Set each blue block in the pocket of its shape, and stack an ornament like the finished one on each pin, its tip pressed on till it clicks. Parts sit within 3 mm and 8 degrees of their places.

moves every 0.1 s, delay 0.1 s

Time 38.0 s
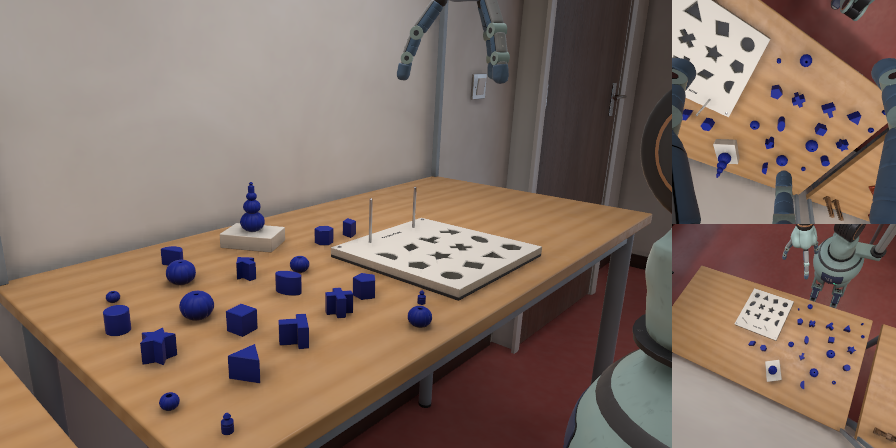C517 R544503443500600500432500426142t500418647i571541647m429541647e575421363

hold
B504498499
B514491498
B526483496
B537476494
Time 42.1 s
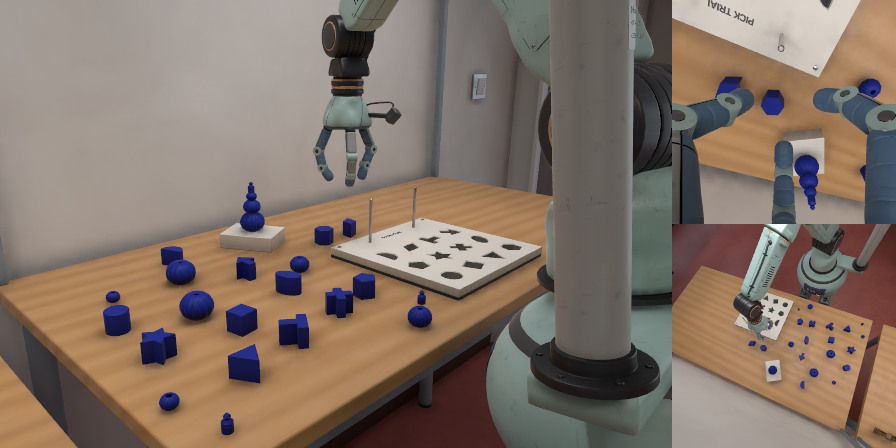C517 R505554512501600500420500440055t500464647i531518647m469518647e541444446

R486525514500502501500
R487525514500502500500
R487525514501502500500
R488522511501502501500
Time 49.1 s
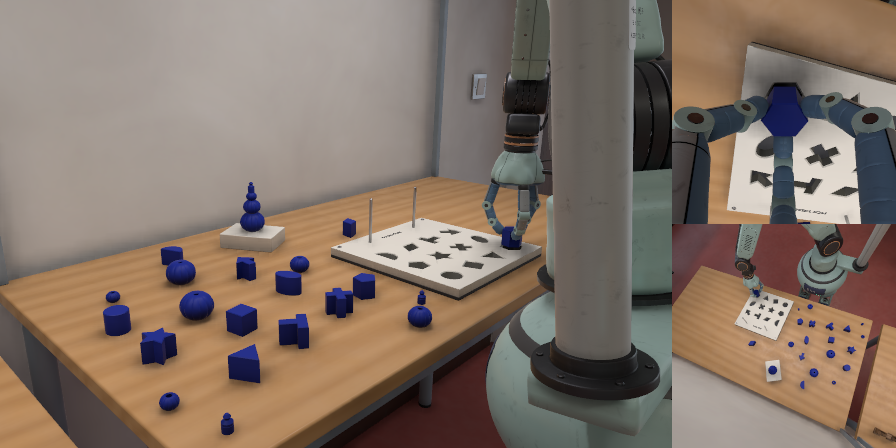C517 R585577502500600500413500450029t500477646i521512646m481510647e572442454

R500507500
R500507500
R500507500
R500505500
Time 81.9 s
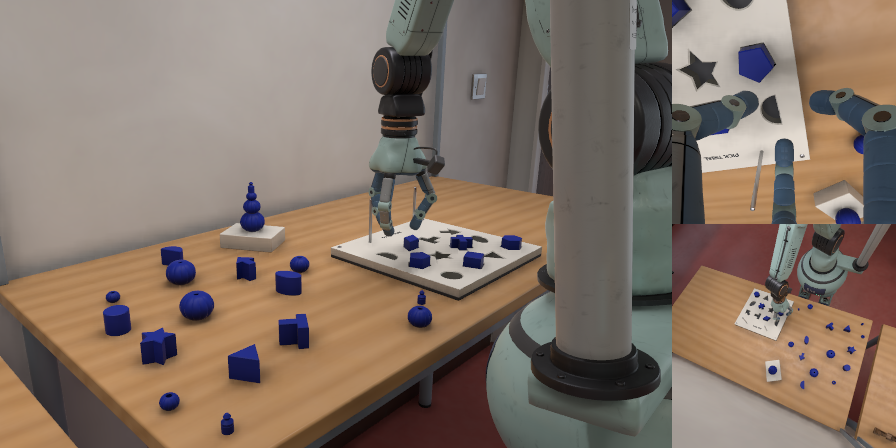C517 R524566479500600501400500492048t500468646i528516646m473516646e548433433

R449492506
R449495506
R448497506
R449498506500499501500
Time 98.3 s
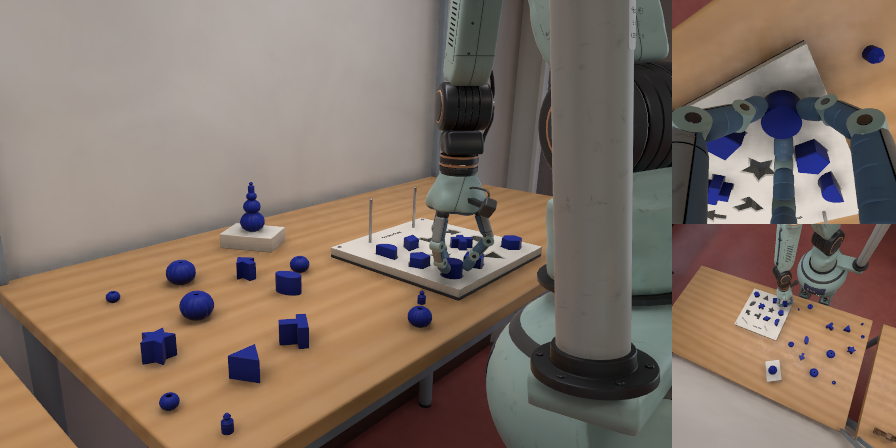C517 R549580465500600500402500521029t500476646i517510646m479512646e553434437

R500504500
R500502500
R500501500
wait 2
Rt500504499i495497498m505497498
R500500500t500501500i499500500m501500500
Rt500498500i502501500m498501500
Rt500496500i503502500m496502500
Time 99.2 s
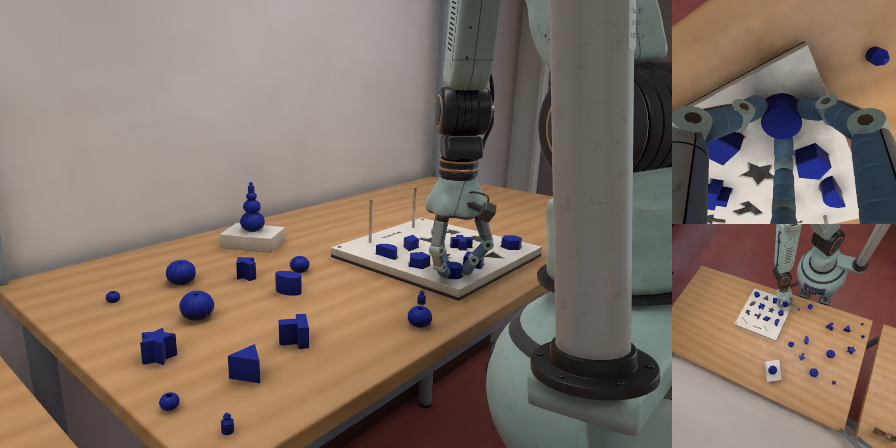C517 R549581465500600500402500521030t500476646i518511646m479512646e552435439

Rt500489500i511506500m491505500
R500498500i511507500
R499489500t500494500i509505500
R497479500i504502500
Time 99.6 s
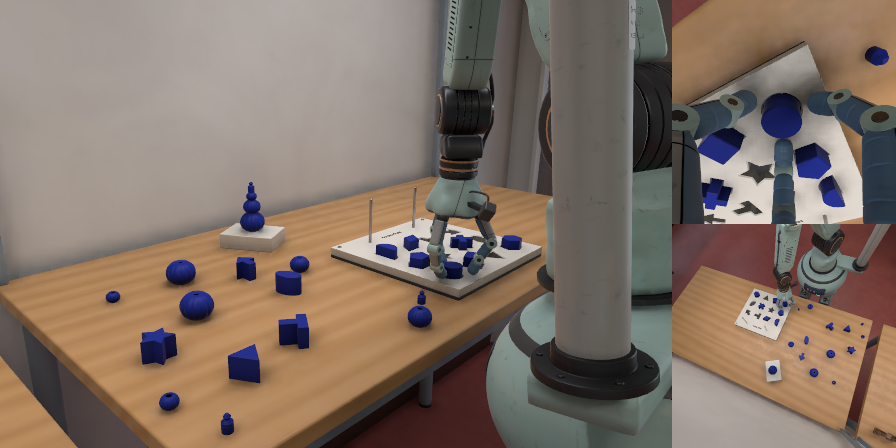C517 R549580465500600500402500521051t500466646i528516646m471516646e552435439

R485473498500501500500
R471473497500502500500
R459479496500503500500
R453487495499505500500
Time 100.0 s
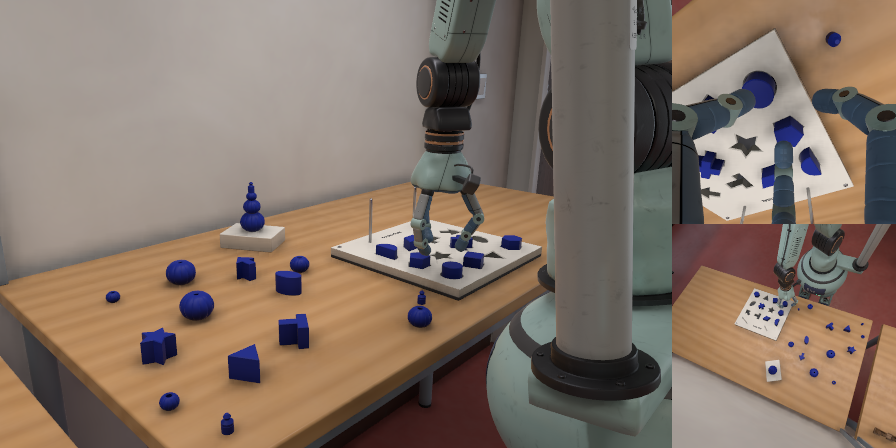C517 R540569464500600501403500523054t500465646i530517646m469517646e554429428

R450494496499505500500
R450497496500505501500
R450499495500505501500
R449501494499505501500
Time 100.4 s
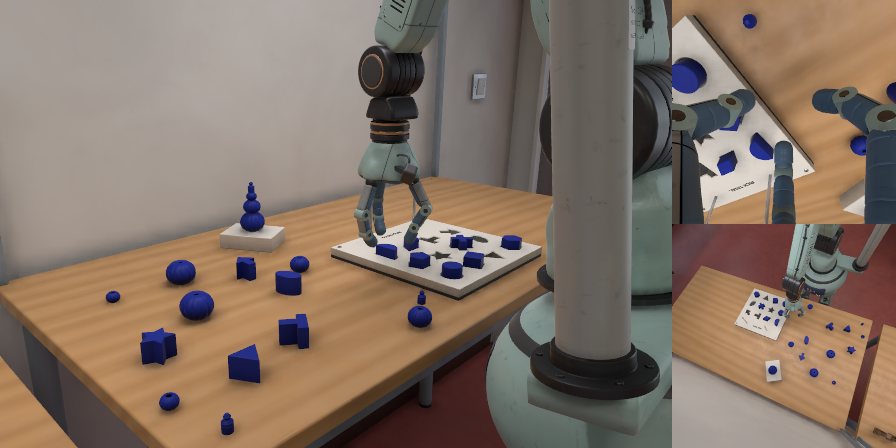C517 R519566462501600501405501530054t500465646i530517646m469517646e548430424

R448503495499505501500
R449505496500505501500
R451509495500505501500
R455513495499504501500
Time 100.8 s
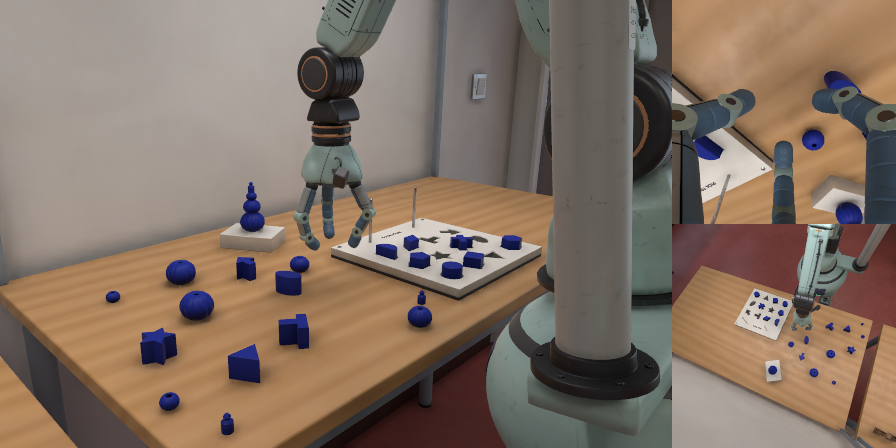C517 R497568460501600501407501538054t500465646i530517646m469517646e537434426

R466518497499503501500
R478520498
R490514499
hold
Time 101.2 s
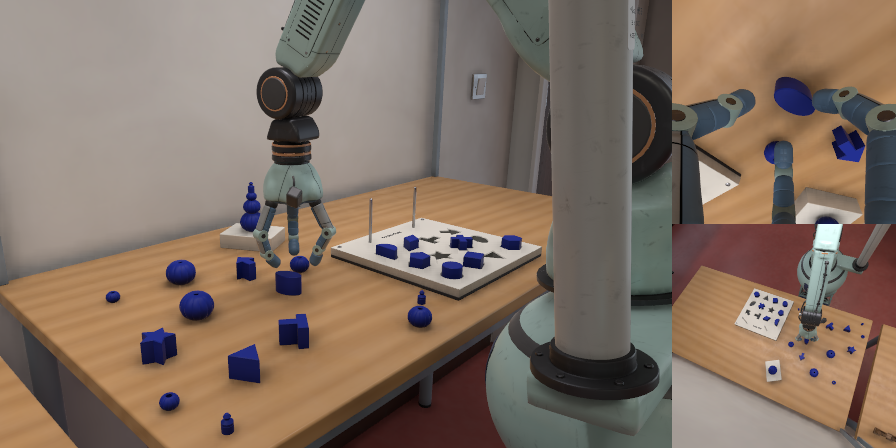C517 R484575458501600500409501541054t500465646i530517646m469517646e527441429

hold
hold
R500504500t500504500i496498500m504498500
R499509499500499500500
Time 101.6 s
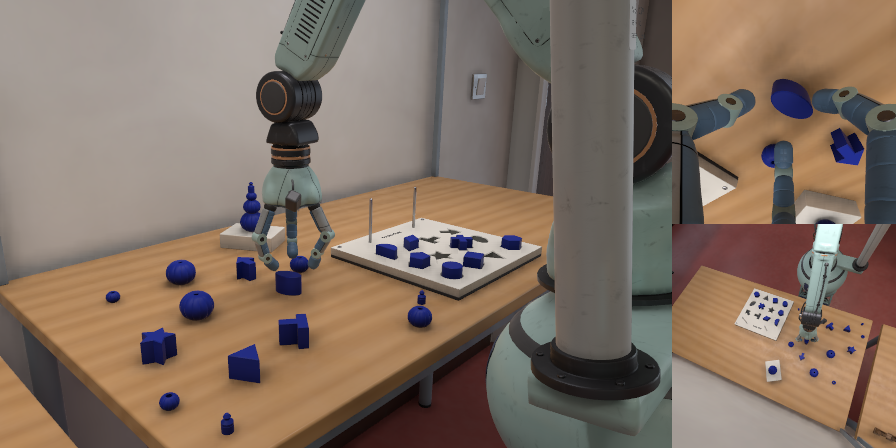C517 R484576458500600500409500541053t500465646i530517646m470517646e526442430

R499513499m504498500
R499514499500499500500t500504500i497498500m504498500
R500511499i497498500m504498500
R500508500t500504500i497498500m504498500
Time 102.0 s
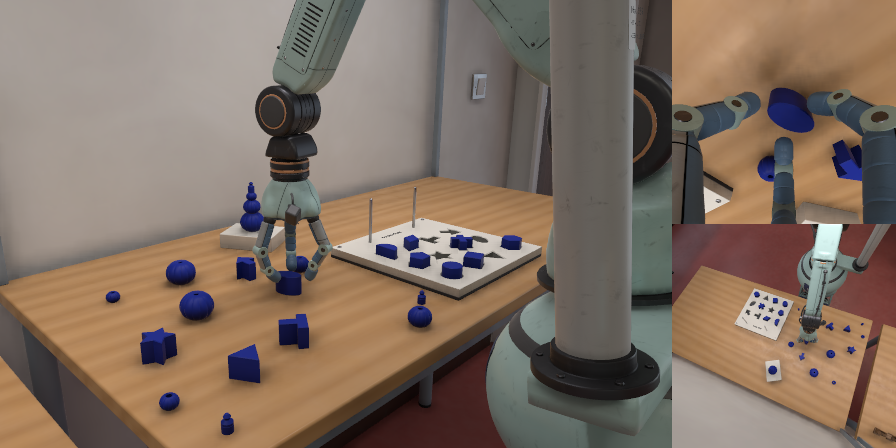C517 R483581458501600500408501540043t500470646i526515646m474515646e523445431

R500504500t500504500i497498500m504498500
Ri497498500m504498500
Rt500504500i497498500m504498500
Ri497498500m504498500
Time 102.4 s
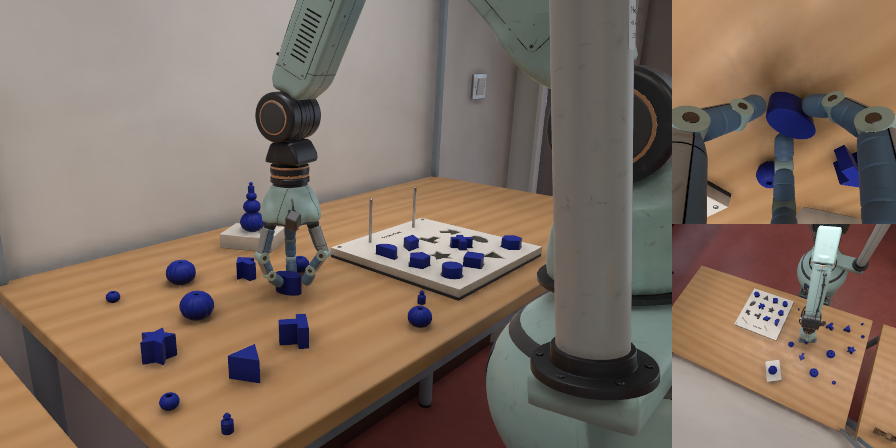C517 R483583458500600500408500540034t500475646i522513646m479512646e522446432

Rt500504500i497498500m504498500
Rt500504500i496498500m504498500
Rt500501500i498499499m502499499
R500499500t500503498i494497497m506496496
R501491501t500506497i490495496m510494495
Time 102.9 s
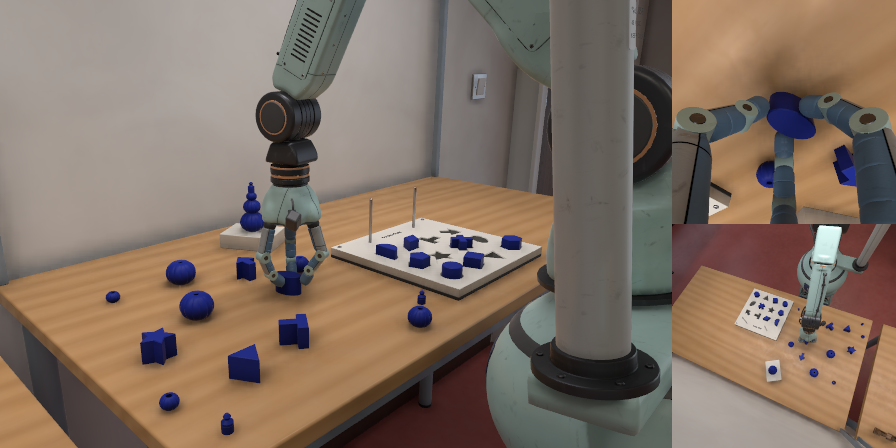C517 R483583458500600500408500540029t500477647i520511647m481511647e522446432

R504482503i491495496m509495496
R515475508500503500500
R526472515500506500500
R536476521500509500500
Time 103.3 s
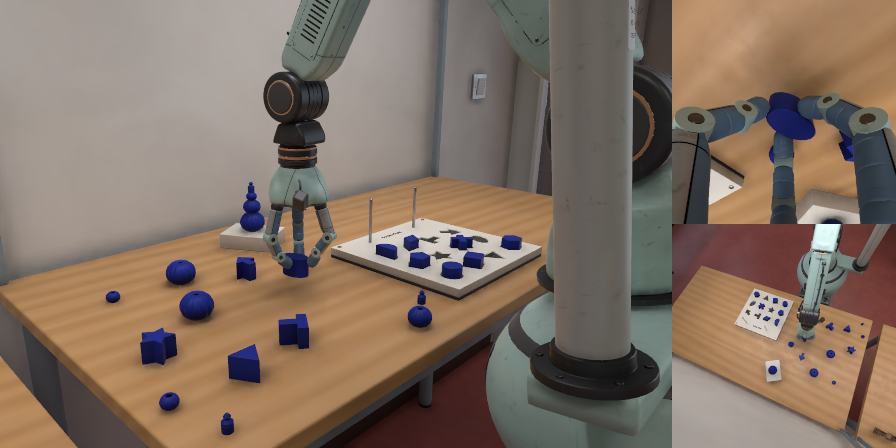C517 R488574460500600500409500542027t500478646i519511646m482510646e527442430

R542482525500512500500
R544488527500514500500
R546492527500514499500
R546495527500514499500
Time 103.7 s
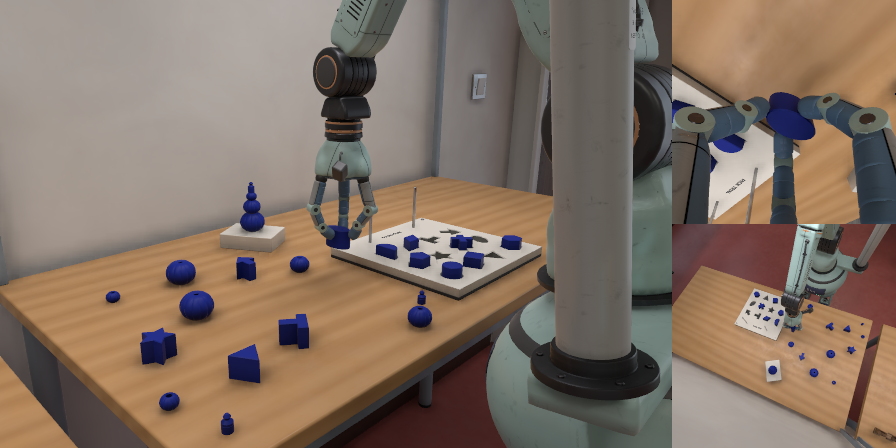C517 R506567471499600500419500558027t500478646i519511646m482510646e539435430

R546497528501514499500
R545498527501514499500
R546499527500514499500
R546501528500514499500
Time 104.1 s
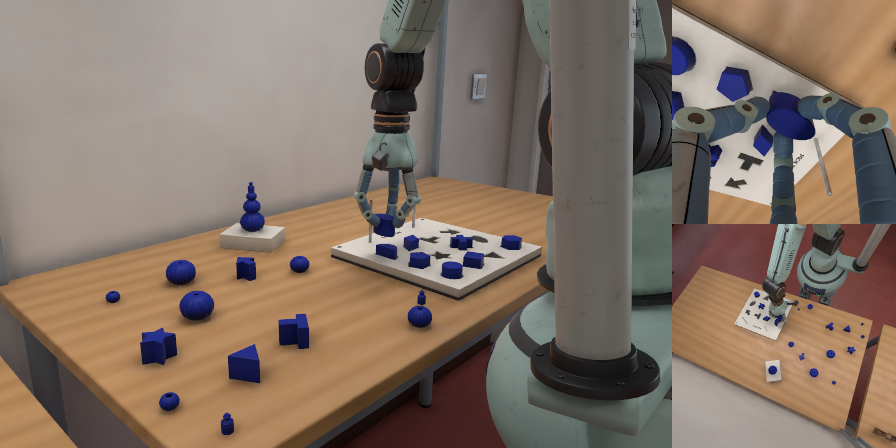C517 R526566483499600500433500574027t500478646i519511646m482510646e547434434

R546502528500514499500
R546502528501514499500
R546502528501514499500
R545504528500514499500
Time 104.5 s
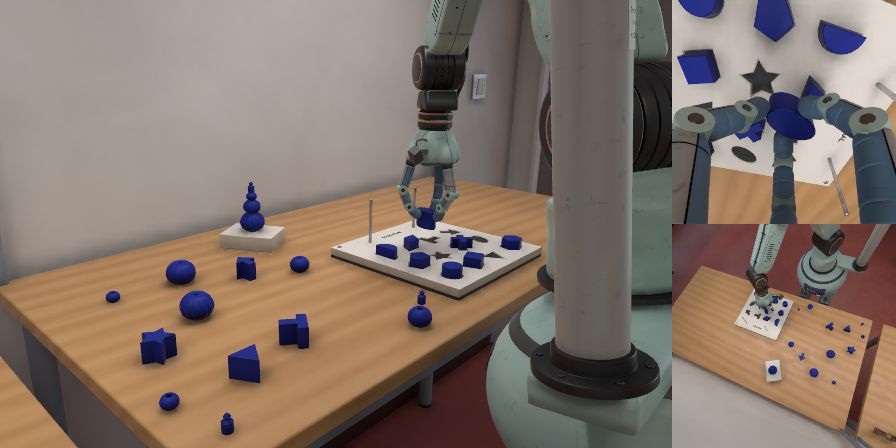C517 R546566495499600500450500586027t500478646i519511646m482510646e554435440

R546506528500514499500
R545509527501512499500
R542512525501510499500m509497497
R531515519500507499500
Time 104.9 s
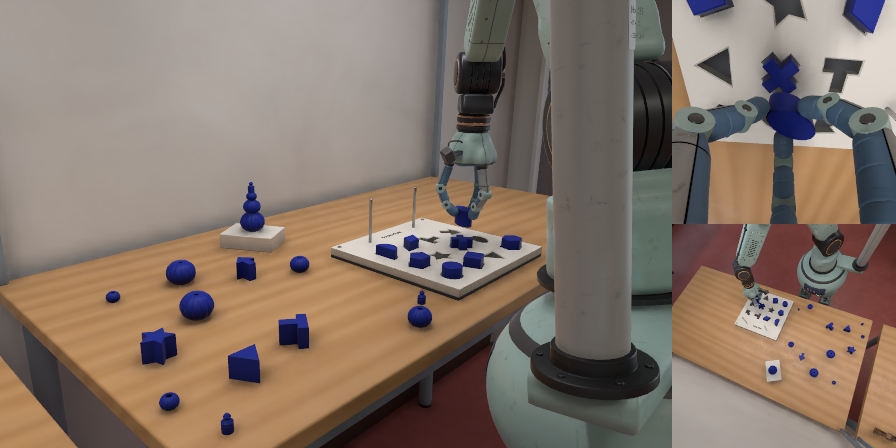C517 R566569507500600500467500594027t500478646i519511646m482510646e562439449

R520517513
R509512506
R502504501501500500500
hold
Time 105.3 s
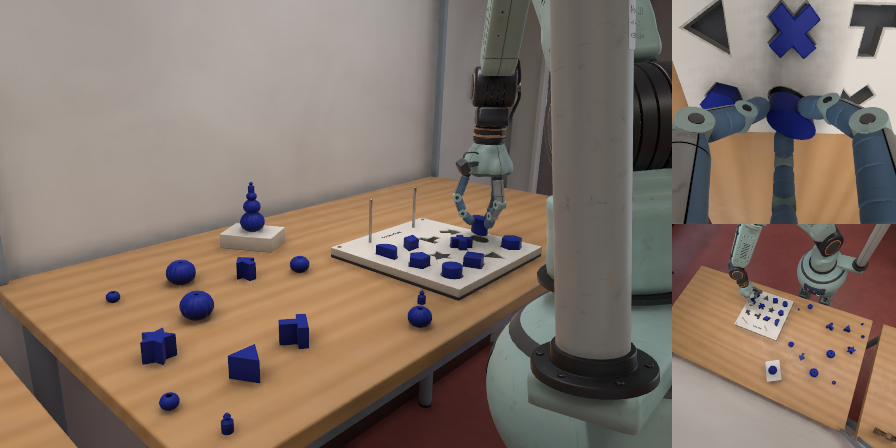C517 R573575511500600499471501596027t500478646i519511646m482510646e566445456

hold
R501503501
R502505501
R502506501
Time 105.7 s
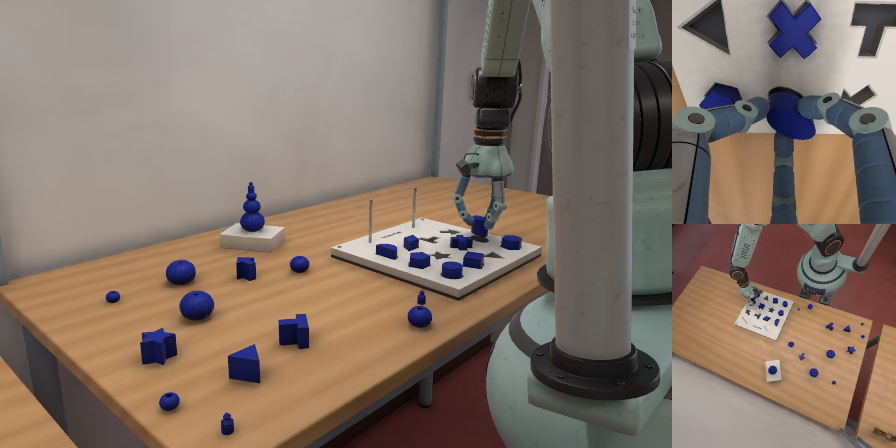C517 R574576511500600500471500596027t500478646i519511646m482510646e566445456

R501505501
R500506500
R500507500
R500508500500499500500
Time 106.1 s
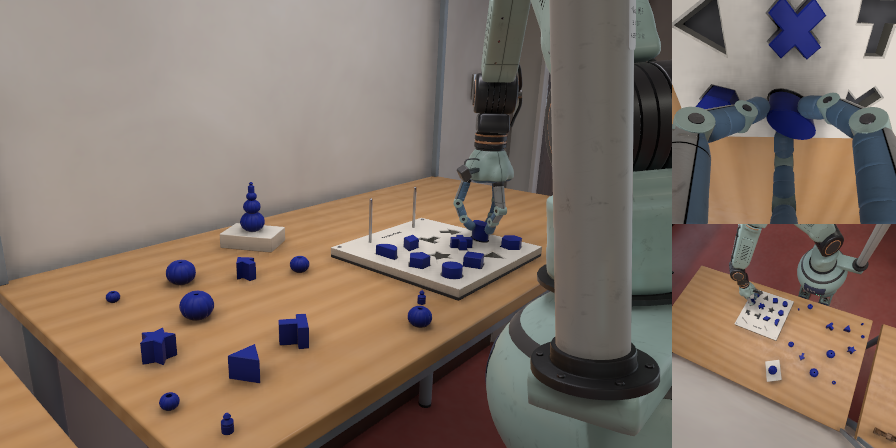C517 R574578512500600500471500596027t500478646i519510646m482510646e567446458

R500508500
R500506500
R500505500
hold
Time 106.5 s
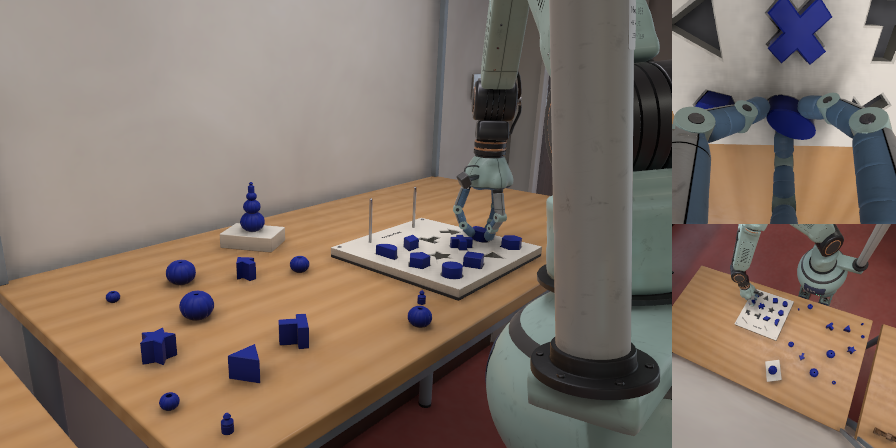C517 R574581512500600500471500596027t500478646i519511646m482510646e567448460

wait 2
R500500500t500504498i494497497m507497497
Rt500501499i498499499m502499499
Rt500499500i501500500m499501500
Rt500497500i502501500m497502500
Rt500495500i504503500m496503500
R500498500t500493500i506504500m492505500
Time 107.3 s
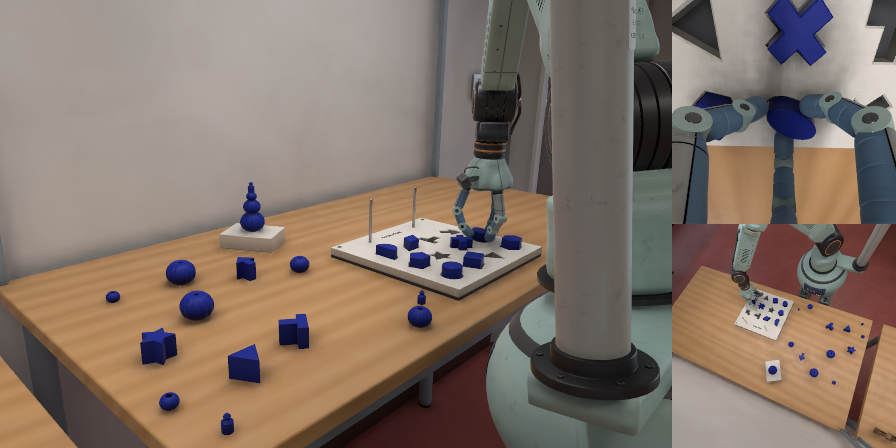C517 R574581512500600500471500596031t500476646i521511646m480511646e567448460

R500487500i504503500m494504500
R499476498t500497501m496502500
R493466492500501500500i501501501
R486461484500502500500
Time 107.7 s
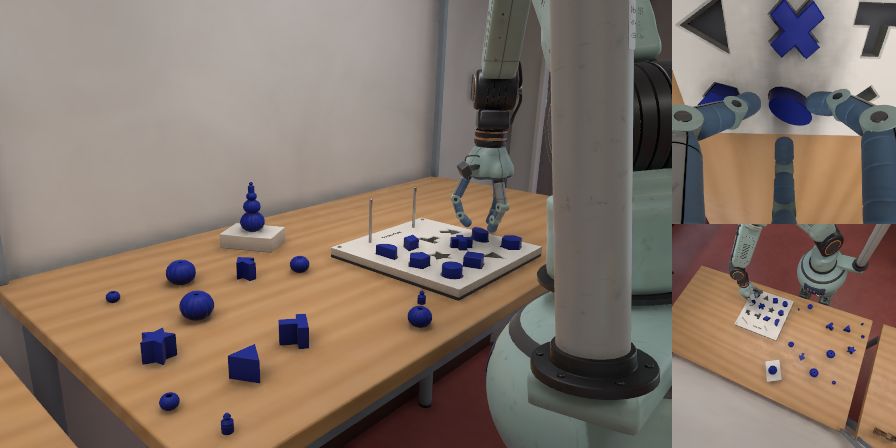C517 R574574511500600500471500596044t500470646i526515646m474515646e567445457

R478464474500503500500
R472473467499504500500
R468480463499505500500
R467484462499505500500
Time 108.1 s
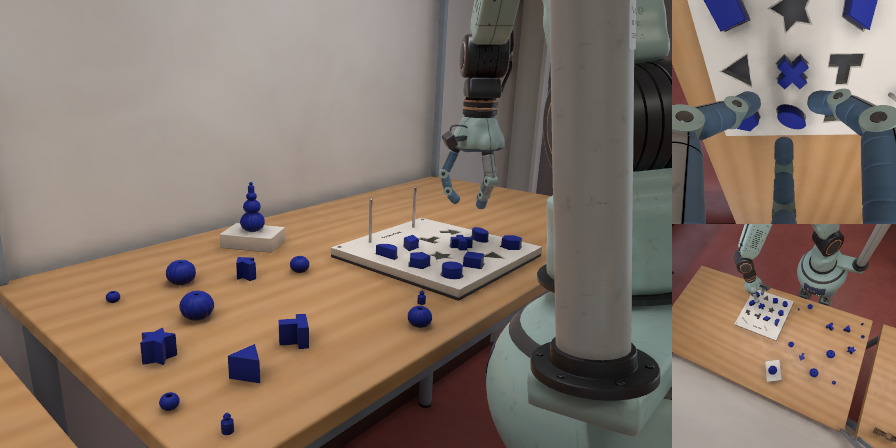C517 R563560499500600500476500597045t500470647i527515647m474515646e563434441

R466488460499506500500
R466491460499506500500
R466493461499506501500
R466495460499506501500
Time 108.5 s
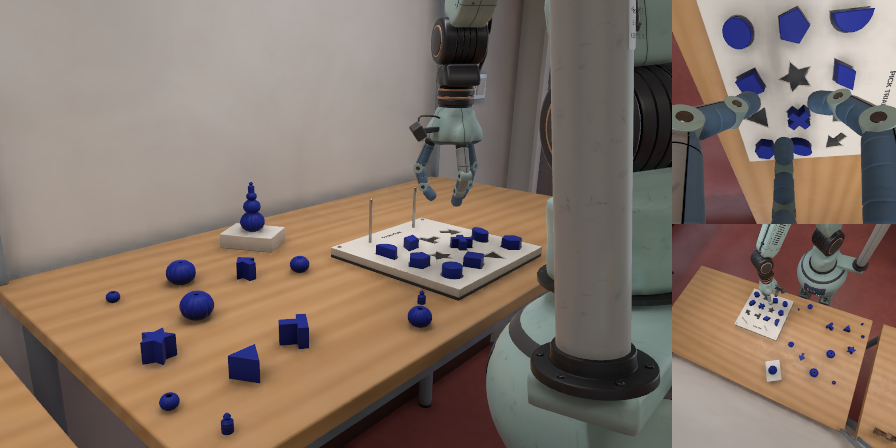C517 R549555482501600500484500599045t500470647i527515647m474515646e559428426

R465496459499506500500
R465497459500505500500
R465499460500505501500
R465500459499506501500
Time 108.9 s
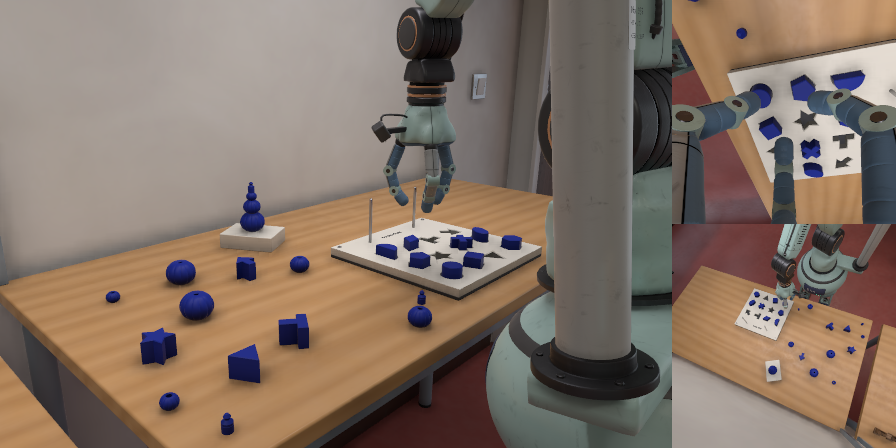C517 R534553465501600501492499600045t500470647i527515647m474515646e558424414

R465500459499506501500
R465500460499506501500
R465501460499506501500
R464502460499506501500
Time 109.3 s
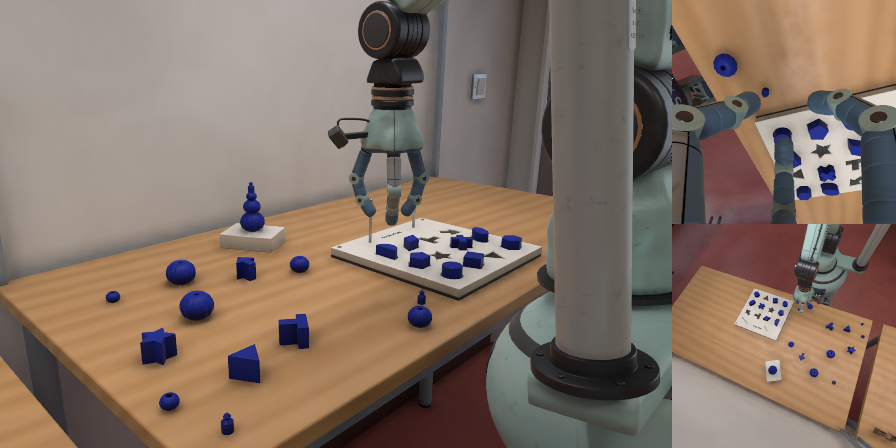C517 R519553447501600501502499600045t500470647i527515647m474515646e559423409

R464503460499506501500
R464504459498506501500
R464505459498506501500
R465507460499506501500
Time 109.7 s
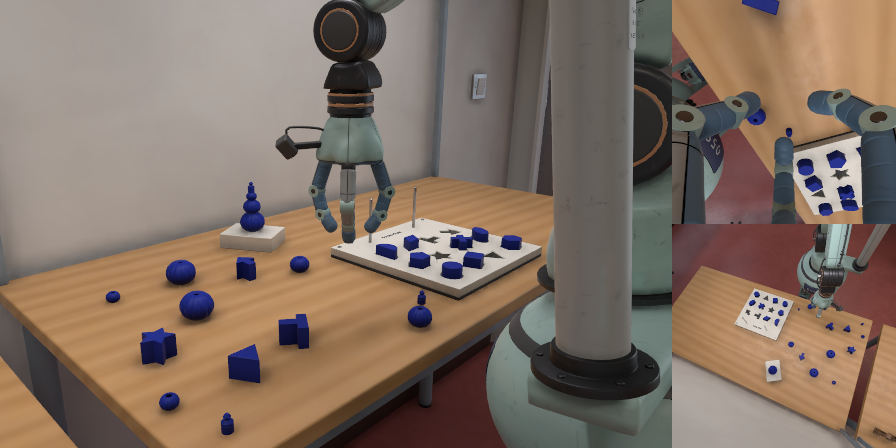C517 R503554430501600501510499599045t500470647i527515647m474515646e555424408

R465509460499505501500
R465511460499505501500
R465514461499506501500
R466518462499506501500
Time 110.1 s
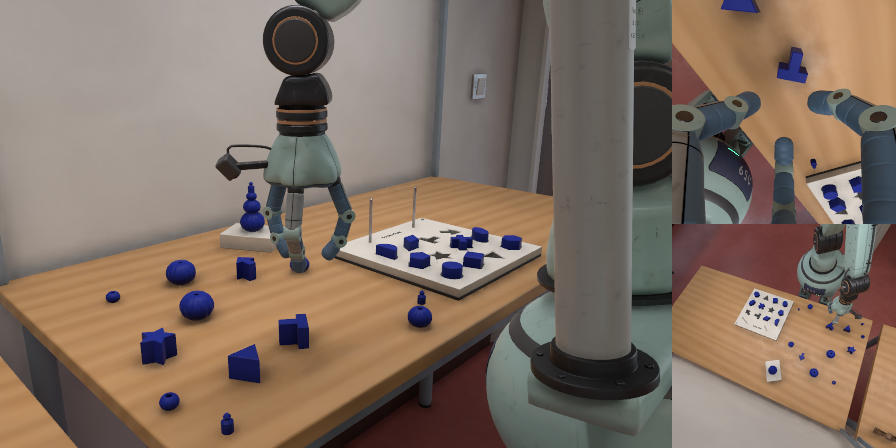C517 R489558413501600501518499598045t500470647i527515647m474515646e544427407

R469525465499505501500
R473530470499503501500
R482532480499502501500
R491529489
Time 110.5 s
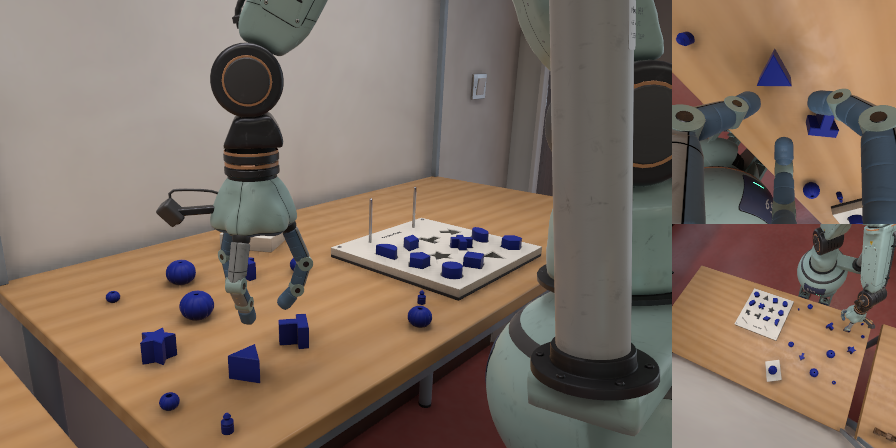C517 R477569399501600501525499597045t500470647i527515647m474515646e527433403

R496518496
R498507499
hold
hold
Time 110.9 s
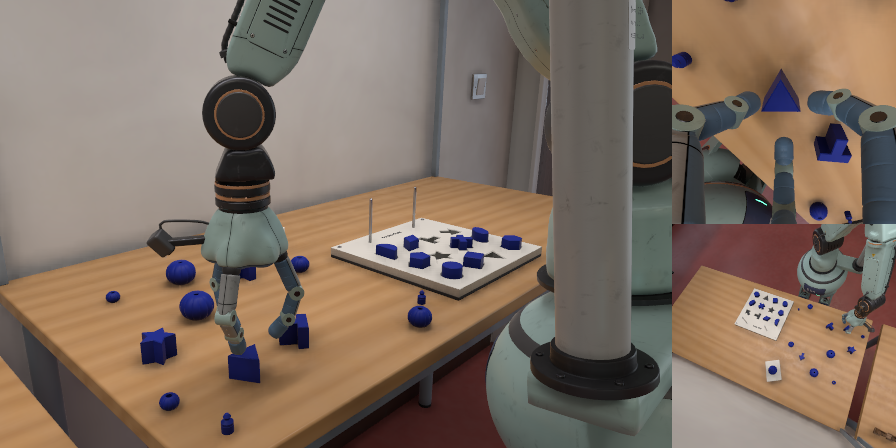C517 R475576397500600500525500597045t500470647i527515647m474515646e520438402

R500504499t500505500i495497500m504498500
R499509498
R499513497t500505500i495497500m504498500
R499514498t500505500i495497500m504498500
R499512500t500505500i495497500m504498500
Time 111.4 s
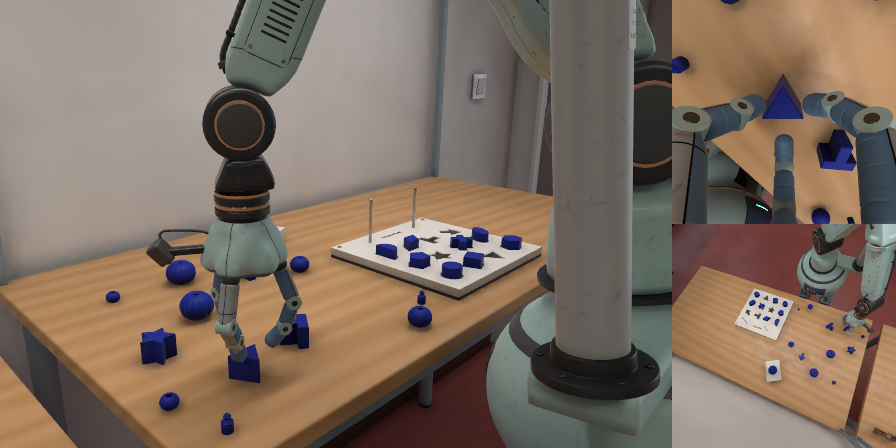C517 R475579396500600500525500597035t500474647i522513647m477513646e517440402

R500508500t500505500i495497499m504498500
R500504500t500505500i495497499m504498500
Rt500505500i495497500m504497500
Rt500505500i496498500m504497500
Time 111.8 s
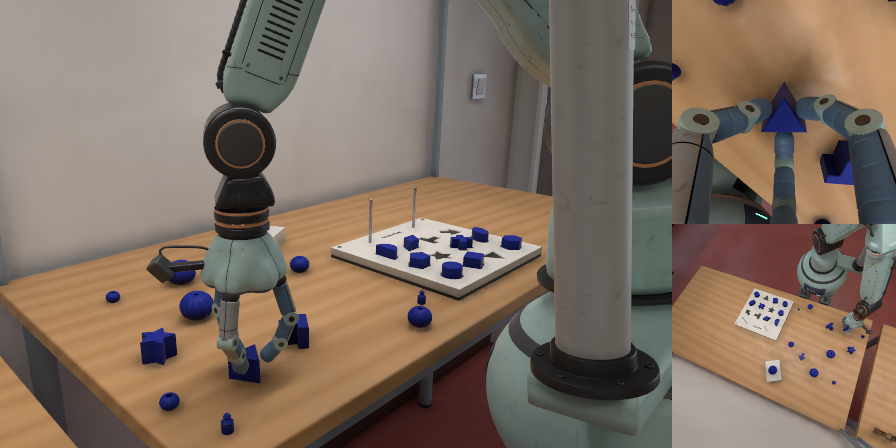C517 R475583396500600500525500597025t500480647i517510647m481511646e514442402

Rt500501500i500501500m504497500
R501498500t500503498i496498498m504498498
R501491501t500506497i492495496m508496496
R503482503t500507497i491495496
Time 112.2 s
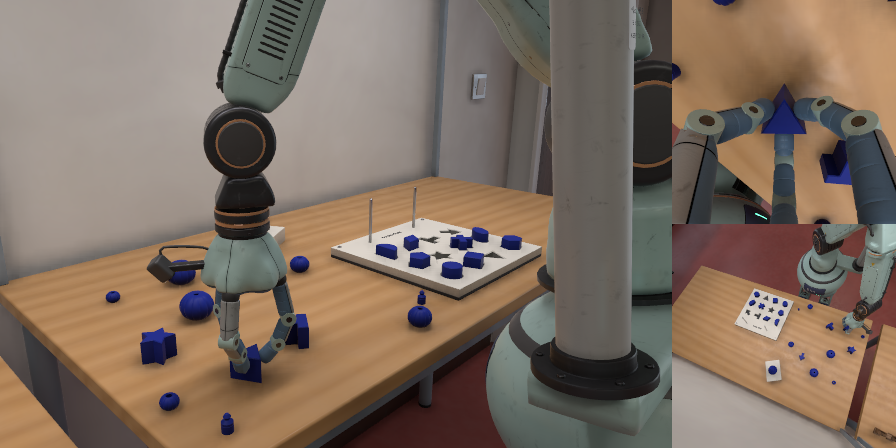C517 R475583396500600500525500597020t500482647i516509647m484510647e514442402

R511473510m507496496
R520469518
R528473526m507495496
R533479532t500507497i491494495m508495496
